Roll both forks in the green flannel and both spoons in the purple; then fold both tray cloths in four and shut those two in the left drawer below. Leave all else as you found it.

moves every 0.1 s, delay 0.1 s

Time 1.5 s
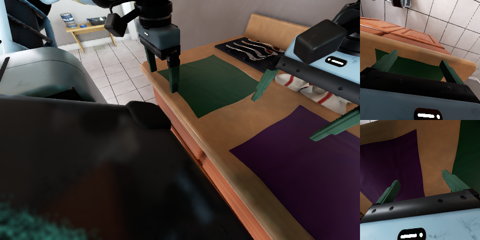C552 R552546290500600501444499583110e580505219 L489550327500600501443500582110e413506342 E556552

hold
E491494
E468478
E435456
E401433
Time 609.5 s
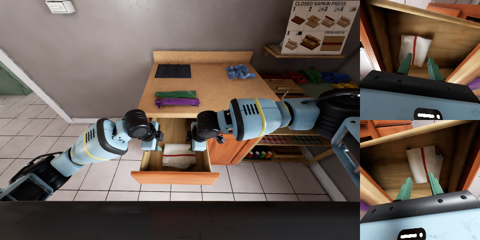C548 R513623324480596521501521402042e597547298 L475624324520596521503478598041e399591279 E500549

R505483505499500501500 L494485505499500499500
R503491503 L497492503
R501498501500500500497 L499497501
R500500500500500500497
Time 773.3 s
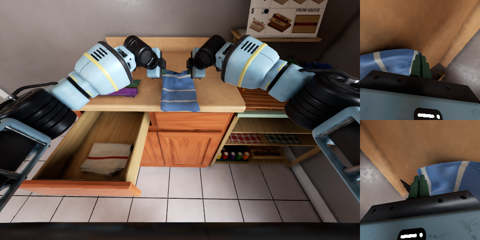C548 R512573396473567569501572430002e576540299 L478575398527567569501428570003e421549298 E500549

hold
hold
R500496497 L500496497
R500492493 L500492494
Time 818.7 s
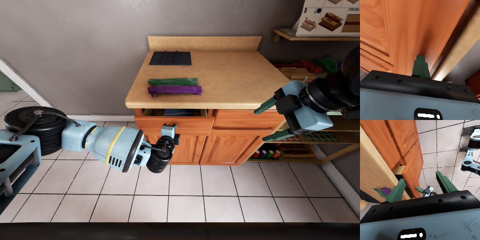C548 R562570308475594525499526403080e638538253 L493614345519534592500406535000e415560294 E500549

L501500515506501500500
L501500512e504499501
L501500507501500500500e503498501
Le502499501
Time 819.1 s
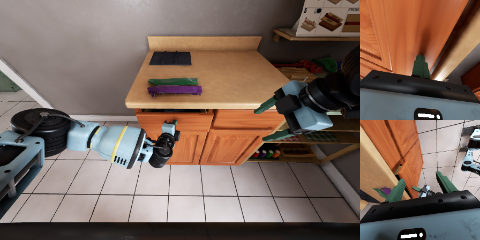C548 R562570308475594525499526403080e638538253 L493615350520529594500404529000e416561295 E500549

hold
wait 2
L500500501
L500500502
L500500503
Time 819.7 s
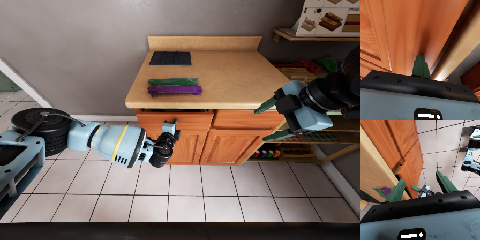C548 R562570308475594525499526403080e638538253 L493614350520528594500404529000e416560295 E500549

L500500504
L500500505
L500500506501500500500
L500500506
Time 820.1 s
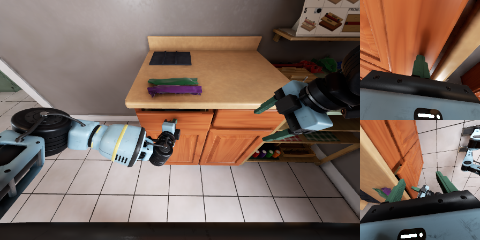C548 R562570308475594525499526403080e638538253 L493614351520528594500404528000e416560295 E500549

L500500505
L500500505
L500500505
L500500505
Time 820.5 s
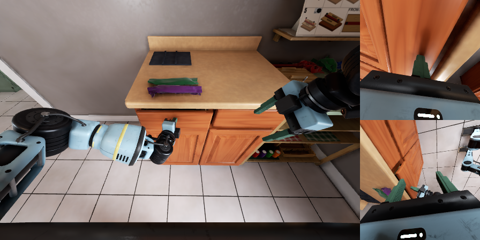C548 R562570308475594525499526403080e638538253 L493615353520528594500404528000e416560295 E500549

L500500505
L500500506
L500500506
L501500505
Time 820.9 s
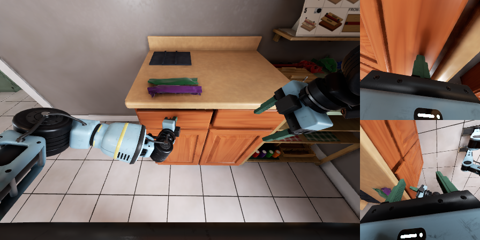C548 R562570308475594525499526403080e638538253 L493614355520528594500404528000e417560295 E500549

L500500504
L499501504
L499501504
L500501504
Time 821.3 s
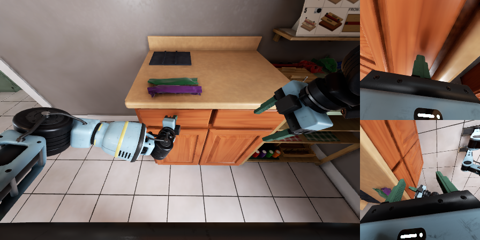C548 R562570308475594525499526403080e638538253 L493614357520527594500404528000e417560295 E500549

L501501504e503498501
L500500504e503497501
L500500504501500500500e502498501
L500500504
